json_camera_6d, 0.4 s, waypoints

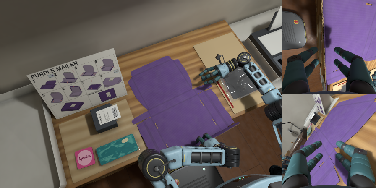R 356 -89 1062, -87 42 27, 8 -42 91, 35, tips 18 -25 131, 19 26 131, -19 26 131, -19 -25 131. L 307 247 934, -15 5 99, -41 -91 -2, 40, tips 19 20 131, 19 -36 132, -19 -36 131, -19 21 131. Base. Camera 1030, 0 -38 -93
{"right": {"position": [0.356, -0.089, 1.062], "rotation": [-0.494, -0.805, -0.327, 0.076, -0.415, 0.907], "gripper": 0.035, "thumb": [0.018, -0.025, 0.131], "index": [0.019, 0.026, 0.131], "middle": [-0.019, 0.026, 0.131], "ring": [-0.019, -0.025, 0.131]}, "left": {"position": [0.307, 0.247, 0.934], "rotation": [-0.903, 0.403, -0.152, -0.405, -0.914, -0.017], "gripper": 0.040, "thumb": [0.019, 0.020, 0.131], "index": [0.019, -0.036, 0.132], "middle": [-0.019, -0.036, 0.131], "ring": [-0.019, 0.021, 0.131]}, "base": [0.000, 0.000, 0.000]}

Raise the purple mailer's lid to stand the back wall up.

{"right": {"position": [0.355, -0.089, 1.063], "rotation": [-0.495, -0.805, -0.327, 0.077, -0.415, 0.906], "gripper": 0.034, "thumb": [0.018, -0.026, 0.131], "index": [0.019, 0.025, 0.131], "middle": [-0.019, 0.025, 0.130], "ring": [-0.019, -0.026, 0.131]}, "left": {"position": [0.303, 0.255, 0.971], "rotation": [-0.895, 0.415, -0.164, -0.426, -0.904, 0.038], "gripper": 0.024, "thumb": [0.019, 0.015, 0.129], "index": [0.019, -0.021, 0.129], "middle": [-0.019, -0.020, 0.129], "ring": [-0.019, 0.011, 0.128]}, "base": [0.000, 0.000, 0.000]}
